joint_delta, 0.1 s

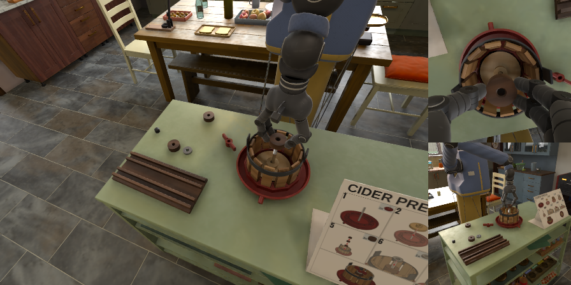R joints 117 15 -117 105 -65 20 -79, 724 28 181, 2 -1 -100, -23 -97 1, 39, tips 0 -31 176, 15 31 178, -15 31 178. Torso joints 670. Camera 1145 64 652, -55 -34 -77, -43 90 -9

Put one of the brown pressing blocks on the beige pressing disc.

R476497491499510475501485t500519494i500484496m500484496
